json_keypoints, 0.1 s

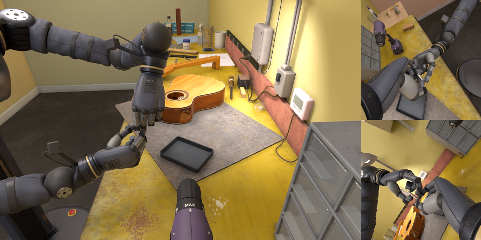R 553 214 159, -18 96 20, 98 17 3, 3, tips 17 33 124, 16 58 126, 7 44 65, -10 42 58, -22 41 53. L 551 216 169, -31 3 -95, -53 82 20, 7, tips 18 -31 106, 18 -63 108, 6 -43 74, -10 -40 66, -21 -39 59. Camera 925 -146 495, -47 70 -53, 84 53 -4
{"right": {"points": [574.2, 98.0, 134.4, 541.7, 211.5, 158.5, 564.0, 215.5, 159.3], "thumb": [16.8, 33.3, 123.7], "index": [16.2, 58.0, 125.5], "middle": [6.5, 43.9, 65.4], "ring": [-9.6, 41.9, 58.3], "little": [-21.6, 40.8, 53.2]}, "left": {"points": [588.6, 211.9, 282.8, 544.0, 226.9, 171.6, 558.5, 204.7, 166.1], "thumb": [17.9, -31.1, 106.1], "index": [17.7, -63.3, 107.5], "middle": [6.3, -43.1, 73.6], "ring": [-9.5, -40.3, 65.7], "little": [-21.4, -39.0, 59.4]}}

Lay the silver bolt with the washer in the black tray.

{"right": {"points": [574.1, 98.0, 134.6, 542.8, 211.7, 158.7, 562.6, 215.2, 159.4], "thumb": [17.5, 38.3, 122.3], "index": [16.8, 52.2, 123.2], "middle": [6.4, 43.9, 65.9], "ring": [-9.7, 41.5, 58.2], "little": [-21.0, 40.5, 53.6]}, "left": {"points": [594.4, 224.3, 280.0, 541.1, 225.1, 171.6, 557.8, 204.5, 166.6], "thumb": [17.9, -31.2, 106.0], "index": [17.6, -63.1, 107.4], "middle": [6.3, -43.3, 73.0], "ring": [-9.5, -40.3, 65.8], "little": [-21.2, -39.0, 59.5]}}
